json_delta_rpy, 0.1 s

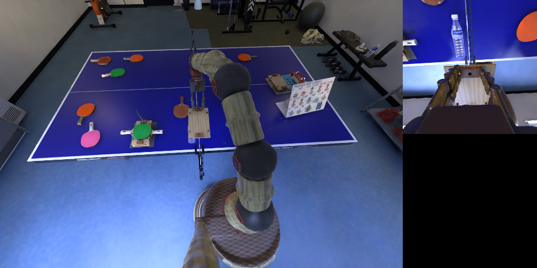R 651 182 340, -31 0 -95, -1 -100 0, 49. Base. Head -3 60. Camera 46 193 1037, 49 -3 -87, -5 -100 0

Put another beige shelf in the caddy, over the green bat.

{"arm": {"grip": 0.30}, "base": {"forward": -4.8, "left": 12.7, "turn_left": 0.0}}
